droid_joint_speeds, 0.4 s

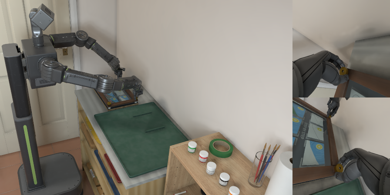R joints 79 33 -100 64 106 -37 -29, 640 -154 893, -1 -1 -100, 64 77 -2, 18, tips 12 24 104, 20 55 105, 5 54 104, -8 34 53, -18 33 49. L joints 91 15 -124 68 66 -71 116, 637 158 895, 0 0 -100, -63 -77 0, 19, tips 14 -23 104, 20 -55 105, 5 -55 105, -8 -34 55, -18 -33 50. Torso joints 769. Base. Camera -142 -1773 2000, 40 75 -52, 90 -44 6

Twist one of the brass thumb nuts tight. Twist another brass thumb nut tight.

[0.13, -0.07, -0.22, 0.43, -1.84, -0.42, 3.10, 0.97, 0.004, 0.035, -0.018, -0.002, -0.018, -0.007, -0.002, -0.020, -0.007, 0.000, 0.000, -0.003, 0.000, 0.000, -0.007, 0.04, 0.42, 0.00, 0.35, -0.36, 0.92, -1.10, 0.98, 0.004, -0.039, -0.024, -0.004, 0.026, -0.009, 0.001, 0.025, -0.012, 0.000, 0.000, -0.003, 0.001, 0.000, -0.007, 0.000, 0.000, 0.000, 0.000]
